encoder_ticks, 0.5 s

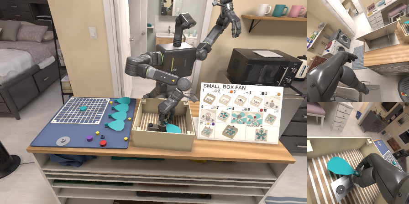R joints 108 42 -108 87 72 -104 124, 543 -335 74, 0 0 -100, 12 -99 0, 11, tips 15 28 124, 15 65 126, 7 43 73, -10 39 63, -22 40 58. L joints 17 136 47 105 133 -92 43, 262 239 442, 0 0 -100, -100 0 0, 96, tips 15 12 123, 21 -106 124, 4 -106 125, -13 -107 122, -28 -104 102. Torso joints 272. Base. Camera 1128 -680 640, -76 35 -55, 40 92 3
3282,2526,821,3037,2862,861,3454,11,15,28,124,15,65,126,7,43,73,-10,39,63,-22,40,58,2246,3591,2583,3239,3565,1003,2535,96,15,12,123,21,-106,124,4,-106,125,-13,-107,122,-28,-104,102,272,0,0,2048

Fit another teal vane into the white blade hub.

3395,2585,788,3083,2887,858,3348,12,15,28,124,15,65,126,7,43,73,-10,40,65,-21,39,60,2246,3591,2583,3240,3565,1003,2537,96,15,12,123,21,-106,124,4,-106,125,-13,-107,122,-28,-104,102,273,0,0,2048
